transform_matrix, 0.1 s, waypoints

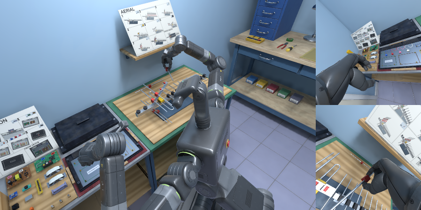R 437 -402 1115, 0 1 -100, 93 -36 0, 12, tips 15 28 124, 15 65 125, 7 45 63, -10 43 56, -22 42 51. L 364 358 1124, 10 1 -100, -99 -9 -10, 35, tips 15 -22 124, 23 -72 125, 6 -72 125, -10 -40 66, -21 -39 60. Base. Camera -61 571 1739, 39 -64 -66, -88 -47 -6
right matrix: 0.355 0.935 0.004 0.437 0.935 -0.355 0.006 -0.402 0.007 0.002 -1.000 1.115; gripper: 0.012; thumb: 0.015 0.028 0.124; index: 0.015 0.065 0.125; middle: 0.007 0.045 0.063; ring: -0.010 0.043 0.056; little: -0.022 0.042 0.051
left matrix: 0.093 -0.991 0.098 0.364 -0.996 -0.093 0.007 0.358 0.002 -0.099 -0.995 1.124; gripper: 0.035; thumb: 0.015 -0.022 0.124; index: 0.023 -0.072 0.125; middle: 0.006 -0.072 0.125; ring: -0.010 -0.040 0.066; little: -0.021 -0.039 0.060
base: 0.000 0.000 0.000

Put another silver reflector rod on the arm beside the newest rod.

right matrix: 0.287 0.958 0.001 0.437 0.958 -0.287 0.012 -0.372 0.011 -0.002 -1.000 1.127; gripper: 0.000; thumb: 0.016 0.038 0.122; index: 0.016 0.054 0.123; little: -0.021 0.041 0.053
left matrix: 0.091 -0.991 0.100 0.364 -0.996 -0.090 0.006 0.359 0.003 -0.100 -0.995 1.124; gripper: 0.034; thumb: 0.016 -0.022 0.124; middle: 0.006 -0.071 0.125; little: -0.022 -0.040 0.059
